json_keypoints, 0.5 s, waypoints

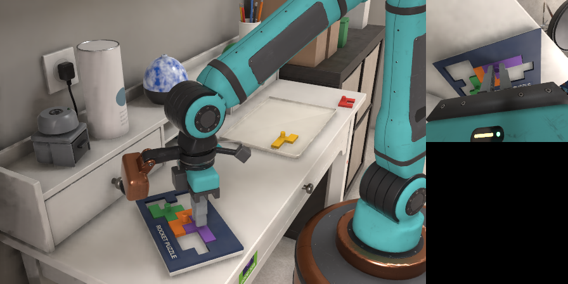R 369 496 38, 0 -1 -100, -73 68 0, 11. Camera 18 1093 558, 42 -78 -46, -89 -46 -1
{"arm": {"points": [369.6, 496.7, 157.7, 380.9, 485.0, 37.8, 358.0, 506.4, 37.7]}}

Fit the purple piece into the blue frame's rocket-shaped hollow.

{"arm": {"points": [370.3, 495.6, 157.1, 386.6, 479.0, 37.0, 352.1, 511.6, 37.2]}}
